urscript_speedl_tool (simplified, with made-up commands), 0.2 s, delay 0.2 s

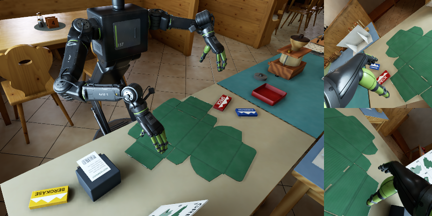R 2 644 600, -4 100 -3, 83 2 -56, 96, tips 15 -12 123, 21 106 124, 4 106 125, -13 107 122, -28 104 102. L 275 471 979, -2 100 0, -69 -1 72, 96, tips 15 12 123, 21 -106 124, 4 -106 125, -13 -107 122, -28 -104 102. Base. Camera 1517, 4 62 79, 100 -6 0

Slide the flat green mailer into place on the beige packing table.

right: speedl(in_tool([0.002, 0.005, 0.092, 0.12, -0.11, 0.05]), a=5)
right: rq_move(0)
right: set_thumb([0.000, 0.000, 0.000])
right: set_index([0.000, 0.000, 0.000])
right: set_middle([0.000, 0.000, 0.000])
right: set_ring([0.000, 0.000, 0.000])
right: set_little([0.000, 0.000, 0.000])
left: speedl(in_tool([0.022, -0.009, 0.227, -0.05, -0.01, -0.17]), a=5)
left: rq_move(0)
left: set_thumb([0.000, 0.000, 0.000])
left: set_index([0.000, 0.000, 0.000])
left: set_middle([0.000, 0.000, 0.000])
left: set_ring([0.000, 0.000, 0.000])
left: set_little([0.000, 0.000, 0.000])
set_base([0.000, 0.000, 0.00])
